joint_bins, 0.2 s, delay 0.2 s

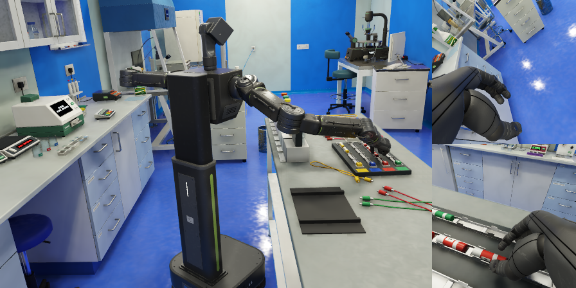R joints 120 121 -123 73 112 -40 1, 297 -705 47, 44 36 -82, 63 -77 0, 9, tips 13 24 105, 14 53 105, 6 37 55, -9 35 49, -18 35 44. L joints 79 126 -87 133 56 -62 66, 280 531 135, 0 1 -100, -67 -74 0, 36, tips 13 -15 105, 20 -64 105, 6 -64 105, -8 -34 55, -18 -33 50. Torso joints 745. Base. Camera -1220 -1184 614, 69 64 -32, 66 -75 -6

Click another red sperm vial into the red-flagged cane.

128 128 128 128 128 128 128 34 128 128 128 128 128 128 127 128 129 128 128 129 128 129 128 128 128 128 128 128 128 128 114 128 128 128 128 128 128 128 128 128 128 128 128 128 128 128 128 128 128 128
